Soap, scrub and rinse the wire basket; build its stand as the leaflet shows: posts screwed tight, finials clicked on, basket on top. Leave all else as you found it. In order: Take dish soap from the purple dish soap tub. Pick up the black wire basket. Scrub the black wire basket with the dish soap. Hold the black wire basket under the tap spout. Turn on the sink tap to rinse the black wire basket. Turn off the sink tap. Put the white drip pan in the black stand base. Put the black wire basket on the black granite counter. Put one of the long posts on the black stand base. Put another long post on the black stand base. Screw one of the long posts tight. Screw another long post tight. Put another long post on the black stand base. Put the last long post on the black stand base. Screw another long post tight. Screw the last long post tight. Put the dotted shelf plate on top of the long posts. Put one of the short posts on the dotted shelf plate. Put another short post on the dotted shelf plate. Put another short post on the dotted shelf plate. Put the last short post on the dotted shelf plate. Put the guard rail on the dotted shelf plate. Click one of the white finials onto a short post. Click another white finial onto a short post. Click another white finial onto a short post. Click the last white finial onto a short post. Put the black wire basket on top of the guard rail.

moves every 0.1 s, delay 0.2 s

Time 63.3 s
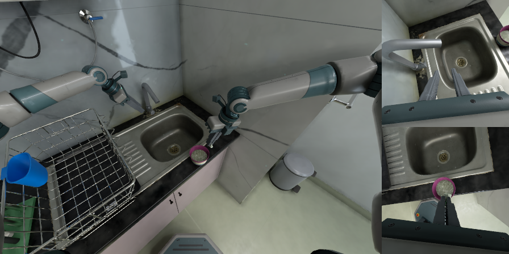C546 R522624347465593510587528540003e619533317 L432621400538588527544508411036e361561308 E500546

R531443491506497522500 L534488491500524508500
R531443491506497522500 L533488492500524508500
R531442491507496522500e551518433 L533489492500523508500e529489524
R531442491507496522500e543519435 L533489492500523508500e530488524
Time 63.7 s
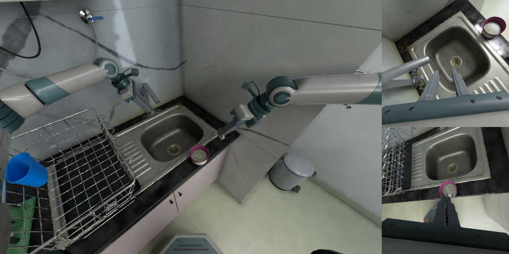C546 R531608345446583514578544545003e642536295 L442618398536591518521511403036e369558315 E500546

R530443491506496522500e535518439 L532489492500523508500e533488522
R526451492505497519500 L532489491500523508500e533491522
R520461494504498515500 L532489491500523507500e533490522
R512475496503498509500 L531489492500523507500
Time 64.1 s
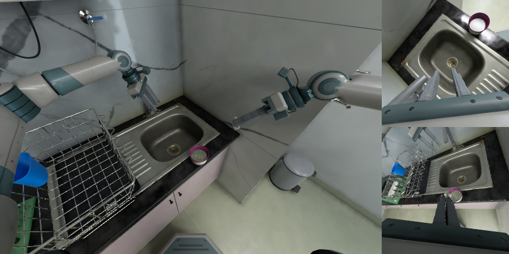C546 R541589342427566517564557552003e654541274 L453614396531595509494512401036e378554323 E500546

L531490492500524508500
L530489493501524508500
L530489492501524508500
L530489492501523508500
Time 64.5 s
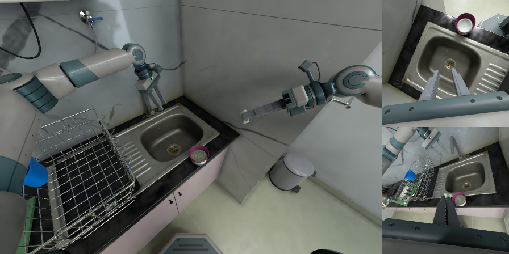C546 R544583341422559518558561554003e657544269 L463611393525597502466510406036e389551329 E500546

L530488492500523508500
L531488492500523508500
L530489493500523508500
L530489493501523507500e543486512
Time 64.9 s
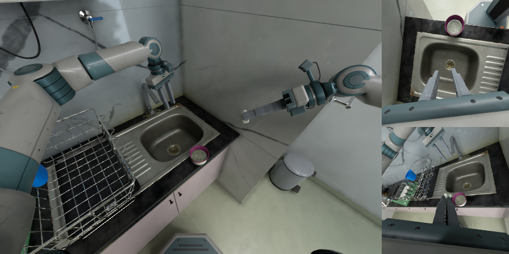C546 R544583341422560518558561554003e657544268 L473608391515599497442506419036e402547334 E500546

L530488493501523507500
L530488493501523507500
L530488493500523508500
L530488494500523508500
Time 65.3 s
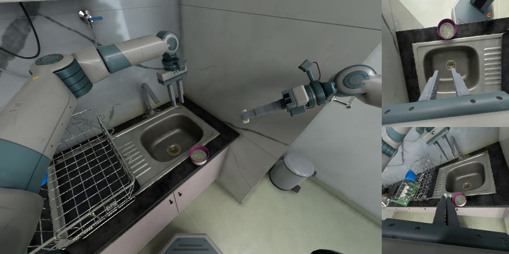C546 R544583341422560518558561554003e657544268 L484604389506600494422501437036e415542337 E500546

L530488494500523508500
L530488494501524508500
L530488494501524508500
L530488494501523508500
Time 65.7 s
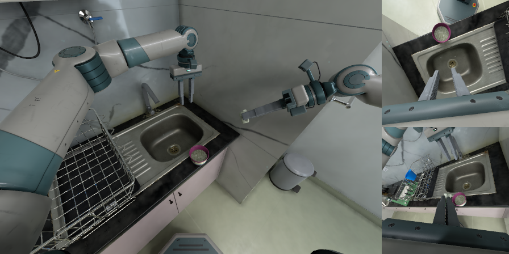C546 R544583341422560518558561554003e656544269 L494600388495600494409493460036e430539339 E500546

L529488494501522507500
L524489495501519506500
L519491496500516505500e534492496
L511495497500510503500
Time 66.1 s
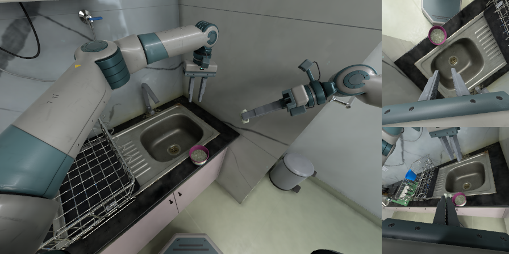C546 R544583341422560518558561554003e656544269 L503597386485599497402485484036e443536338 E500546

hold
hold
hold
hold
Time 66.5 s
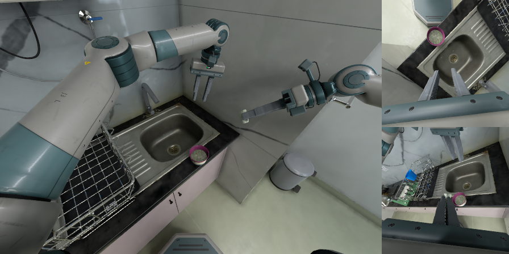C546 R544583341422560518558561554003e656544269 L506596386482598499402482493036e448534338 E500546

hold
R498499498 L498499498
R496499498 L497499498
hold
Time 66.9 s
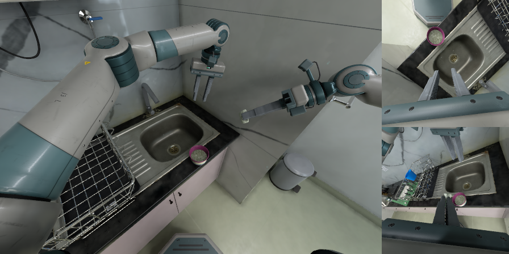C546 R544583341422560518558561554003e656544269 L507596386483598499402483493036e448534338 E500546

hold
hold
hold
hold
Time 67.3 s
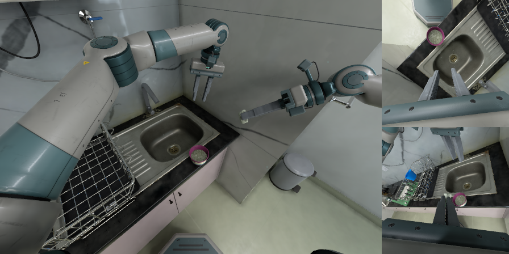C546 R543583341422560518558561554003e656543269 L506596386483598499402483493036e448534338 E500546

B498503501
B493509502
B486518504
B479526506
